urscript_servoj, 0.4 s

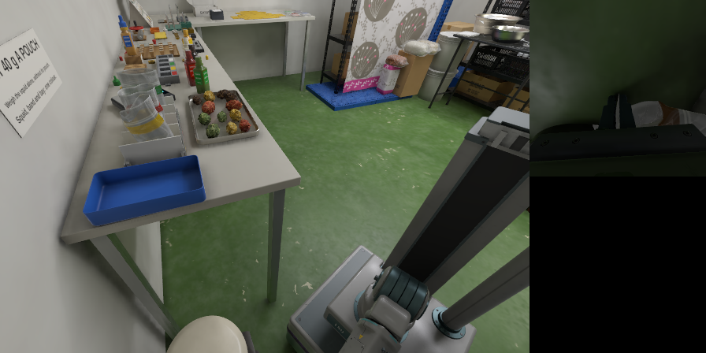R joints -6 100 -34 45 34 43 86, 669 -121 16, -4 -20 -98, 98 -19 0, 5. Torso joints 12. Base. Camera 526 -34 1236, -50 -56 -66, -75 66 0
servoj([-0.1114, 1.7502, -0.5943, 0.7830, 0.5904, 0.7586, 1.4955])
rq_move(243)
set_torso([0.012])
set_base([0.000, 0.000, 0.0000])

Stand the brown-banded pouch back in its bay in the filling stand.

servoj([-0.1168, 1.7146, -0.5510, 0.8486, 0.5986, 0.7178, 1.4202])
rq_move(239)
set_base([0.000, 0.000, 0.0003])
